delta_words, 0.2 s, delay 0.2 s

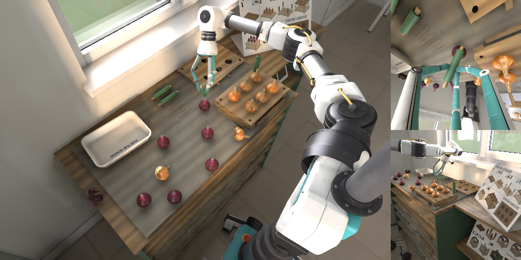R 32 845 781, -6 84 -54, 96 -11 -27, 13, tips 0 -24 200, 6 4 200, -6 5 201. Base. Camera 969, -1 83 56, 100 1 0

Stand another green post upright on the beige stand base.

R right 35 up 13 away 4 tipnear 15 ccw 6 tipleft 7 close 13t500515496i498491498m504488497 B500500500
